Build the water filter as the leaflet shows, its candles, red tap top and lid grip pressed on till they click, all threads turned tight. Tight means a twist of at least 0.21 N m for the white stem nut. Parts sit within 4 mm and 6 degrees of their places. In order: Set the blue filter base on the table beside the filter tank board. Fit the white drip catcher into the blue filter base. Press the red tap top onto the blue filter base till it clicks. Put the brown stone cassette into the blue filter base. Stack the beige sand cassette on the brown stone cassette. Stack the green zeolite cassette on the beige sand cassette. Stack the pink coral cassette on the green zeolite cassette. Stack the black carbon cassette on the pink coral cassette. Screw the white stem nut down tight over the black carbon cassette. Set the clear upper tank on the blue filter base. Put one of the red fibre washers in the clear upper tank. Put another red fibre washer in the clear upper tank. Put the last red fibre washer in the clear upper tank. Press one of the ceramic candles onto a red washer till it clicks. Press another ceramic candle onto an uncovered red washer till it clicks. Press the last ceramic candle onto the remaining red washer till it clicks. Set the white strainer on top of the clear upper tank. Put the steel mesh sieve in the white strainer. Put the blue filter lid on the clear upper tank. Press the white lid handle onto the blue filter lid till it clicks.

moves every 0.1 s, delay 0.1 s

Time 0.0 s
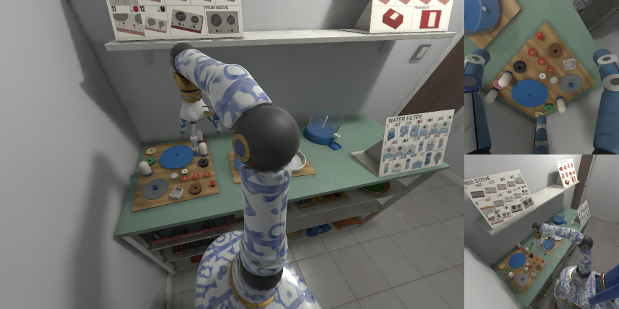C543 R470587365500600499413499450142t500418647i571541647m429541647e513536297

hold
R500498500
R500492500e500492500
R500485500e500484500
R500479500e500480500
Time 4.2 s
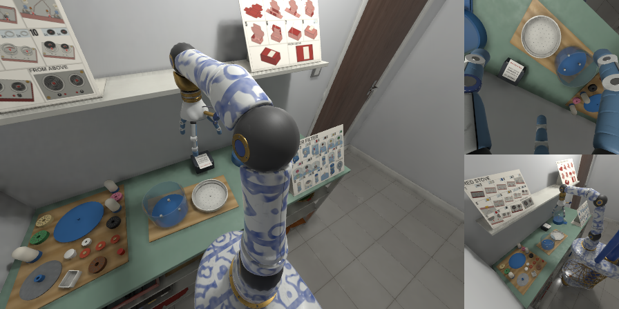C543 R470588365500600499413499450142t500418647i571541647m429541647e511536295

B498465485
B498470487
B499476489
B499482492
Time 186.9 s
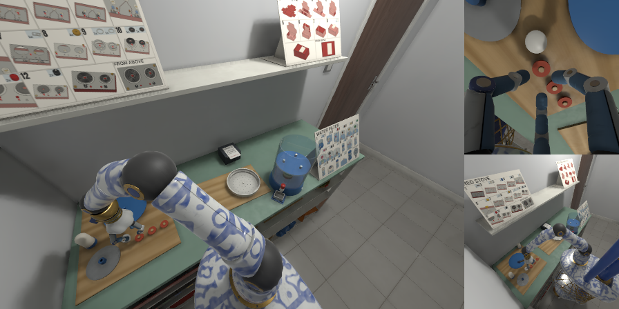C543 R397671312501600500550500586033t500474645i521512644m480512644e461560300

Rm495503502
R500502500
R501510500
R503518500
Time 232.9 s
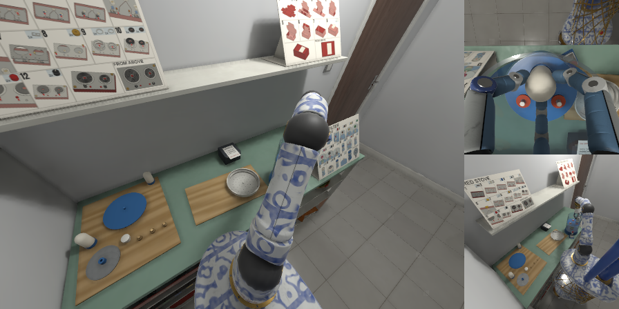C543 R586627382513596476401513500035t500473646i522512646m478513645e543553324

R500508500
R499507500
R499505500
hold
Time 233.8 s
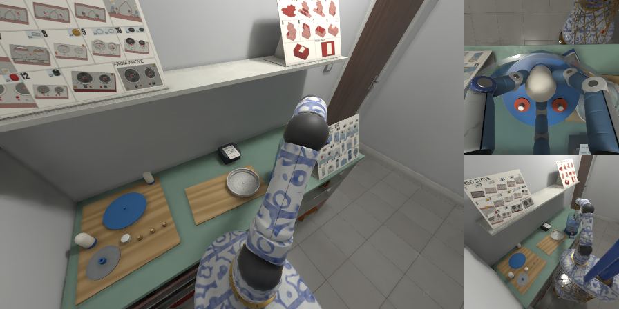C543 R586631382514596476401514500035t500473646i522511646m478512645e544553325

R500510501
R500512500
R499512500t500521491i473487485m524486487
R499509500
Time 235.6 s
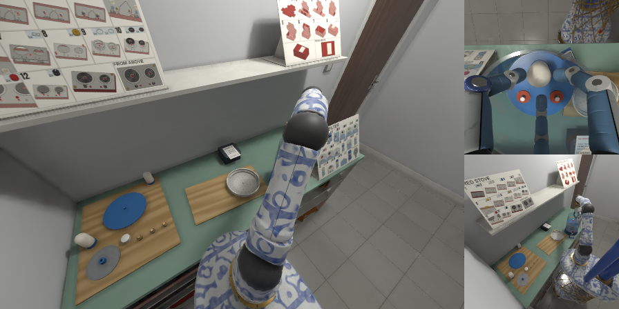C543 R583618383513596476401513502043t500469646i526513645m475514645e542552324

R457484489502509500500i503503501m497502501
R451490484502510500500t500499500i502502501
R450494483501510501500m498501501
R450499484501511501500
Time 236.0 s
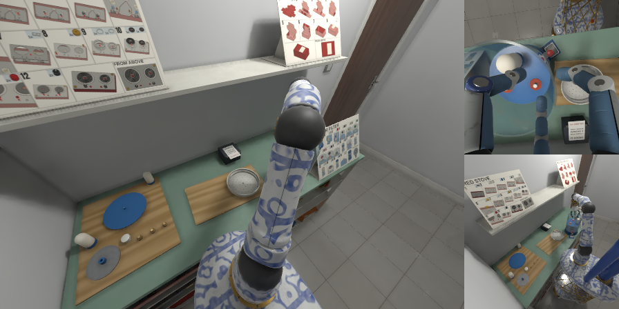C543 R563613377510597477402514516049t500467646i528516646m472516646e532543314

R450504484502511501500i500501500
R450507484502511501500
R449509483501511501500
R450510484501510501500
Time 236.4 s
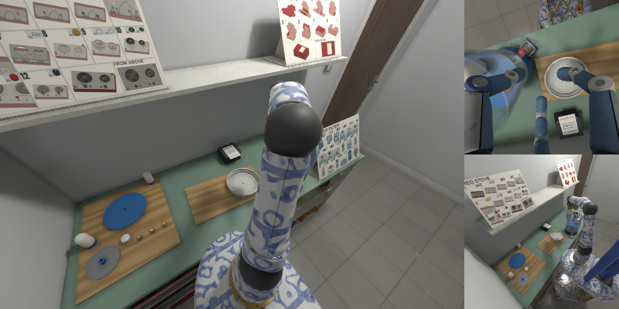C543 R541616370506598479406513532050t500467646i528516646m472516647e524538305

R450510484501510502500
R451510484500511502500
R451510484500511501500
R450510484501510501500
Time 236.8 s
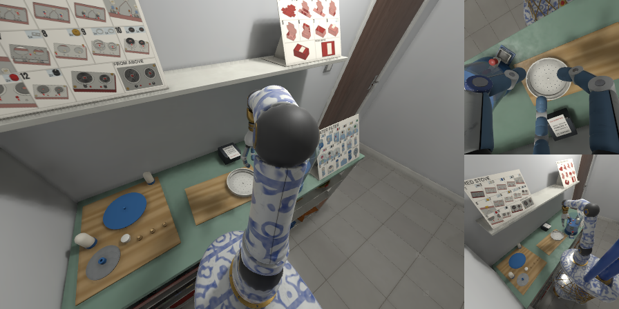C543 R519620363502598479413512547050t500467646i528517646m472516647e519536298

R450510483501510502500
R450510484501511502500
R451510485501511502500
R451510484500510502500
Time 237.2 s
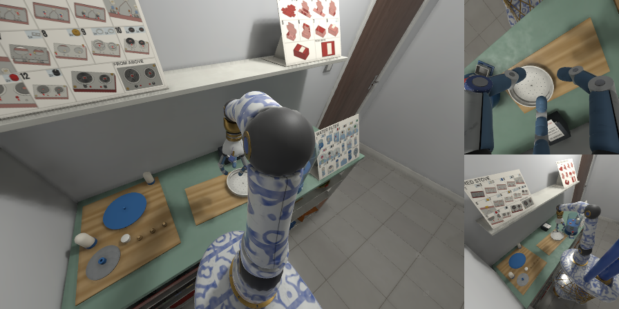C543 R497625356498598481421510561050t500467646i528517646m472516647e516535293

R451510484500510501500
R451510485500510501500
R451510484500510502500
R451510484500511502500
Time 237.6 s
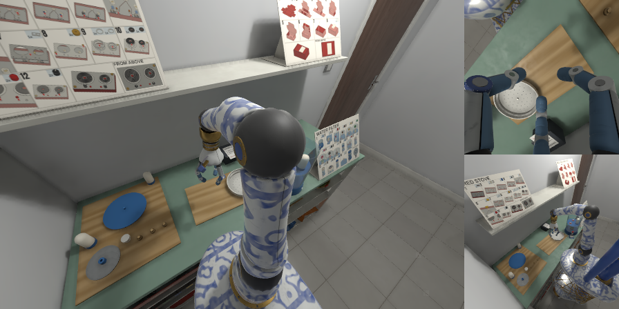C543 R478629350495598482430510571050t500467646i528517646m472516647e513535293

R450509484500511502500
R450509484500510502500
R450510484500510502500
R451510485500511502500
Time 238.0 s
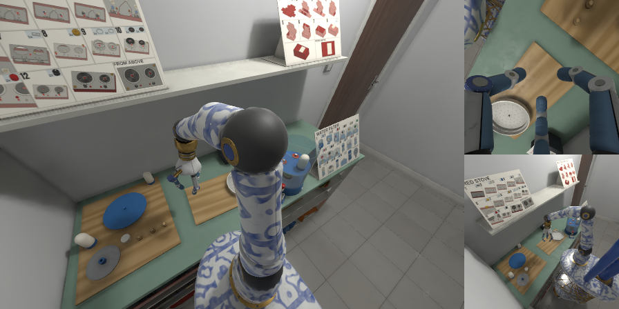C543 R453634341491598483444509582050t500467646i528517646m472516647e507536297

R450510485500511502500e487506514
R450510484500510503500
R450510484500510503500
R450509484500510502500
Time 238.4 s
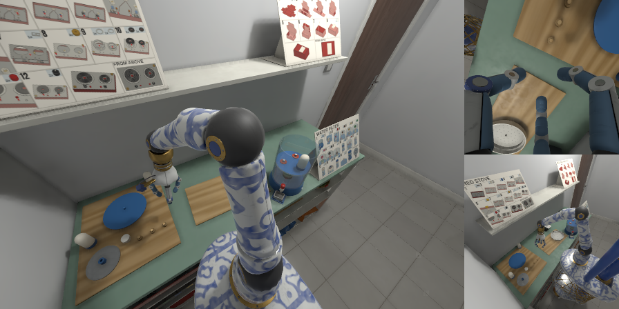C543 R433638335487598484456509589050t500467646i528517646m472516647e502539302

R450509484499511502500
R450510485499511503500
R451510485500510503500
R450510485500510502500
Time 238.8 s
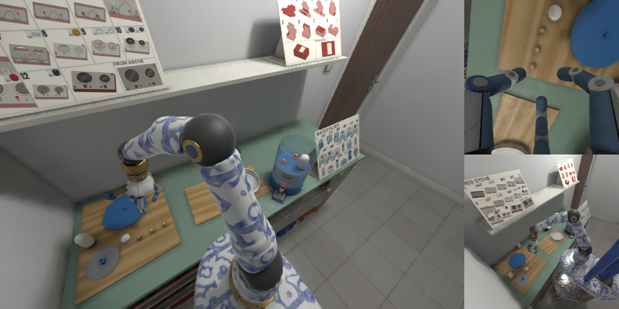C543 R411642328483597485471509595050t500467646i528517646m472516647e490544307

R450510484499510502500
R451510485499510503500
R451509485499510503500
R450510484499511503500
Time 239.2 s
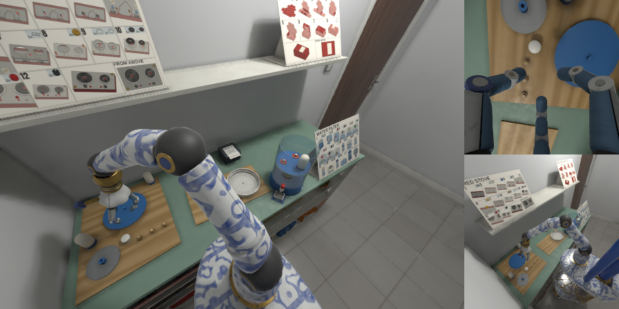C543 R390646321479597487486511598050t500467646i528517646m472516647e476551308

R450510484499511502500
R449510485499510502500
R450510485499510503500
R450510484499510503500
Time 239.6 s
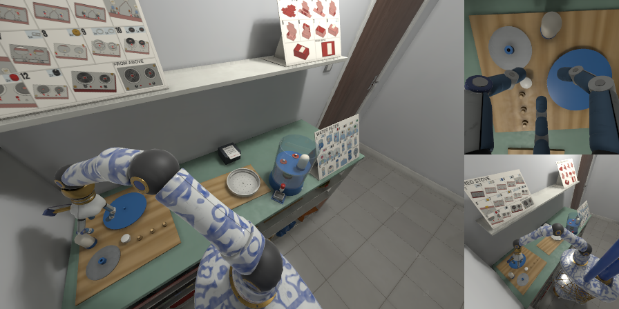C543 R365651313475596488503513599050t500467646i528517646m472516647e457567304

R453510485499510503500
R462508489499508503500
R473505493499506502500
R485503496
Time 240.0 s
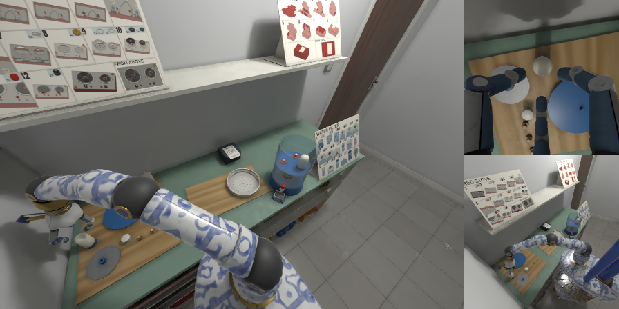C543 R348655307472595489515516598050t500467646i528517646m472516647e445583299

hold
hold
hold
hold
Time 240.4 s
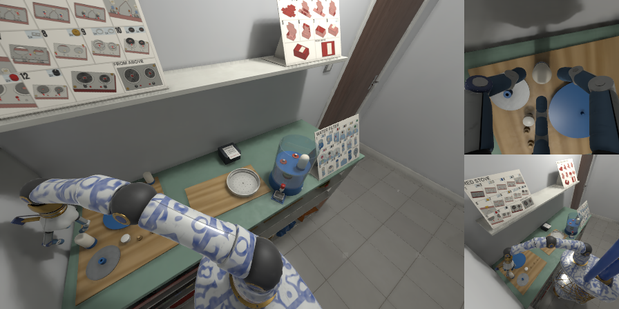C543 R347655307471595489516516598050t500467646i528517646m472516647e444584298

R500512501
R499525501
R499532501
R500532500
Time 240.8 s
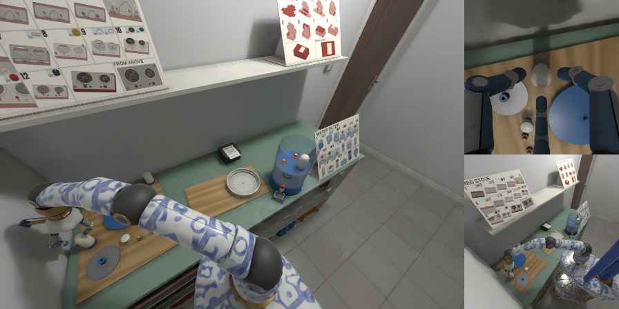C543 R347664307472595489516516598050t500467646i528517646m472516647e443587299

R500525500
R500517500
R500508500
hold
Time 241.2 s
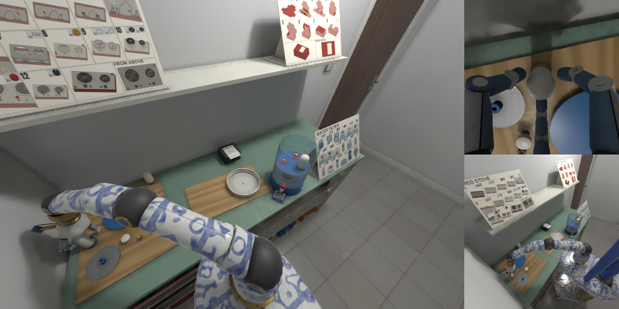C543 R347672307471595489516516598050t500467646i528517646m472516647e442590299

hold
Rt500502500i498499500m503499500
Rt500508500i493496500m507496500
Rt500511500i490494500m511494500
Rt500511500i490494500m511494500
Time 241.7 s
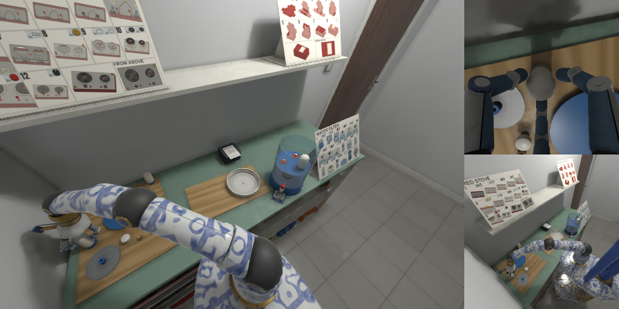C543 R347673307471595489516515598042t500471646i525515646m475515647e442591299

Rt500501499i498499499m503498498
Rt500506497i493496496m509494495
Rt500511494i486492492m515490491
Rt500510496i489494495m513492494
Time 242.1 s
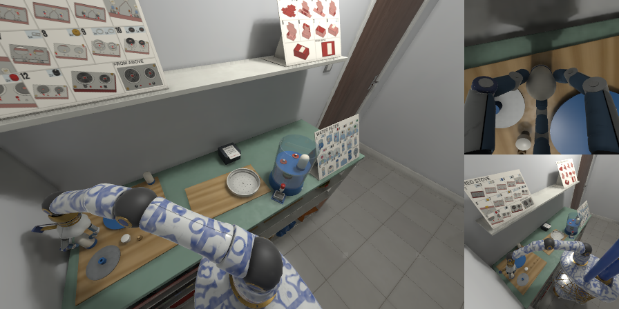C543 R347673307471595490516515598037t500473646i522513646m477513647e442591299

hold
hold
R500485500m512492495
R503470501
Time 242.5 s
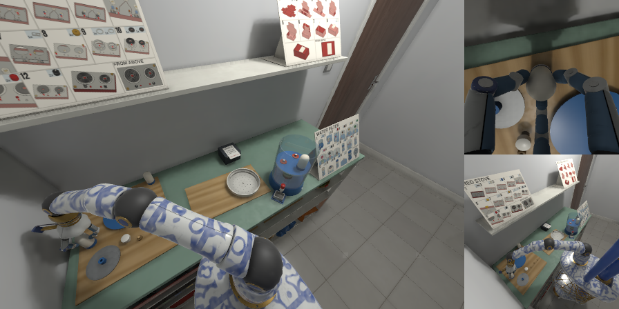C543 R347670307471595490516515598037t500473646i522513646m477513647e442590299

R513464504
R525465509500501500500i490493495m513492494
R537471514500502500500t500511496i488492495m515491493
R545479517500502500500t500513495i486491493m516490492
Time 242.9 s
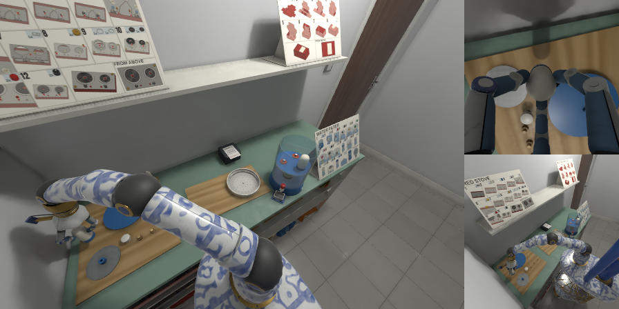C543 R354657310470595490517515597037t500473646i522513646m477513647e448578300

R548483518500502499500i485491493m517489492e537460512
R548484519500502499500e537466510
R548484519499502499500
R549484518499502498500
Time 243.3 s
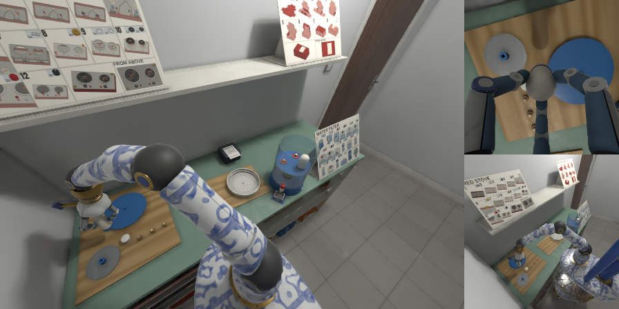C543 R377649319469595491520515597036t500473646i522513646m477513646e468556305

R549483518500502498500
R549483519500502499500
R548484518499502499500
R548485518499503499500
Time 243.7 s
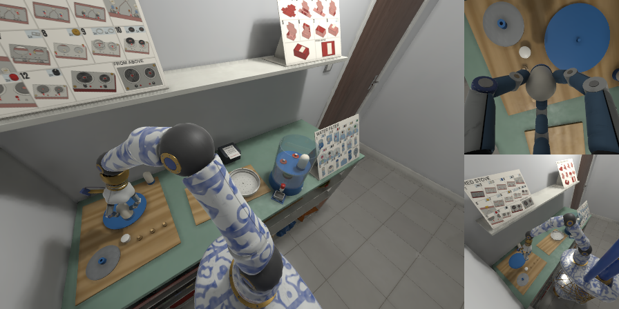C543 R399641327470595492523515596036t500473646i522513646m477513646e485545303

R549484519
R549484519500502498500
R549484518500502498500
R548484518500502499500
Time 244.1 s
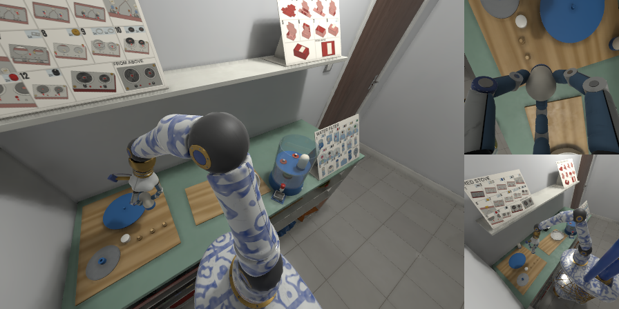C543 R417635334470595493526515595036t500473646i522513646m477513646e496539299

R548484518500502499500
R548484518499502499500m516488491
R548484519499503499500
R548484519
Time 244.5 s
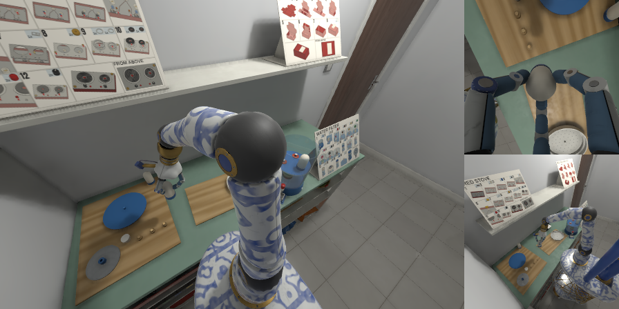C543 R439628342470595494530515594036t500473646i522513646m477513646e507535292

R548484519500502499500
R548484518500502499500
R549484518500502499500
R548484519499503499500
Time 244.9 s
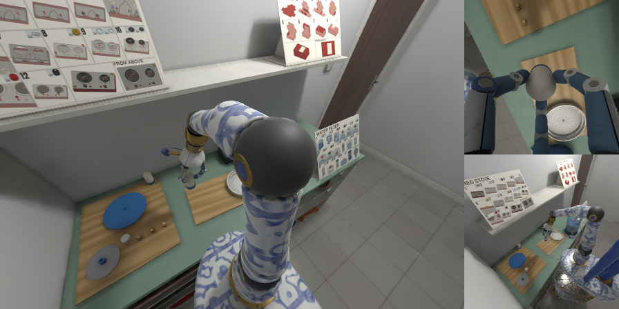C543 R463620351469595496533515593036t500473646i522513646m477513646e514533284

R548484519
R549483519500502499500
R548484518500502499500
R548484518500502499500
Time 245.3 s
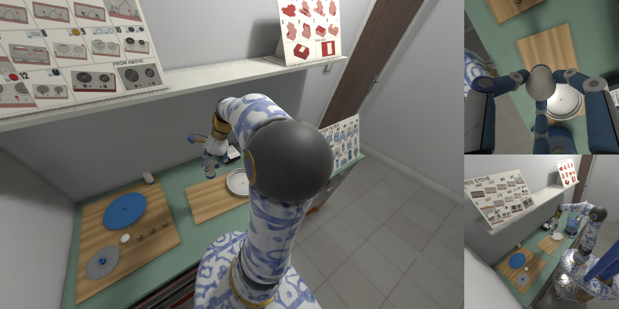C543 R483613359469595496536515592036t500473646i522513646m477513646e517533284

R548484519500503499500
R549484519
R549484519500502500500
R548484519499503500500t500514494i486491494m516489492
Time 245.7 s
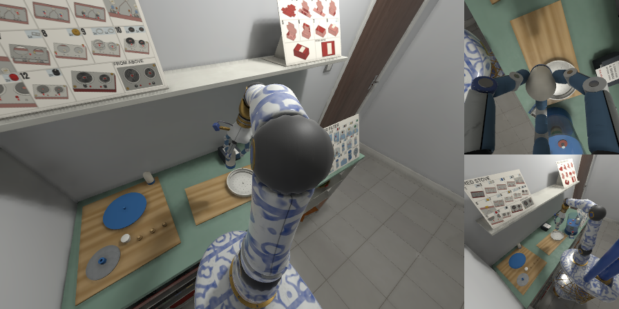C543 R505606367469595498539515591036t500473646i522513646m477513646e519534288

R547484518
R547485518500502499500
R548485518500503499500
R548484518
